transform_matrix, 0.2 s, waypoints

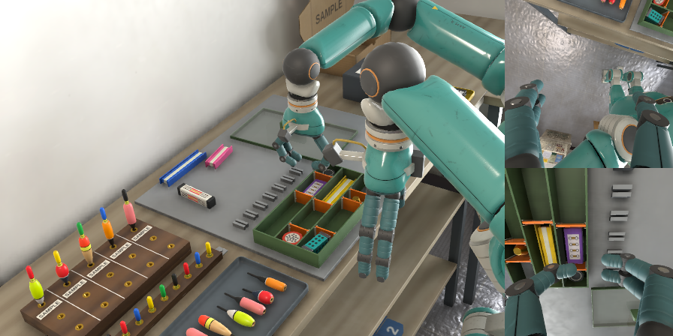R 526 -63 852, 1 0 -100, 98 -18 1, 32, tips 0 -25 129, 12 24 131, -12 24 131. L 264 337 1059, 0 0 -100, 0 -100 0, 126, tips 0 75 145, 12 -74 147, -12 -74 147. Base. Camera 128 991 1626, 37 -74 -56, -92 -39 -9
right matrix: 0.179 0.984 0.011 0.526 0.984 -0.179 0.001 -0.063 0.003 0.011 -1.000 0.852; gripper: 0.032; thumb: 0.000 -0.025 0.129; index: 0.012 0.024 0.131; middle: -0.012 0.024 0.131
left matrix: 1.000 0.000 0.003 0.264 0.000 -1.000 0.000 0.337 0.003 0.000 -1.000 1.059; gripper: 0.126; thumb: 0.000 0.075 0.145; index: 0.012 -0.074 0.147; middle: -0.012 -0.074 0.147
base: 0.000 0.000 0.000

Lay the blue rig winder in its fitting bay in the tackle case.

right matrix: 0.179 0.984 0.008 0.528 0.984 -0.179 0.001 -0.063 0.002 0.008 -1.000 0.851; gripper: 0.033; index: 0.012 0.024 0.130; middle: -0.012 0.023 0.130
left matrix: 1.000 0.000 0.000 0.267 0.000 -1.000 -0.001 0.337 0.000 0.001 -1.000 1.058
base: 0.032 -0.004 0.089
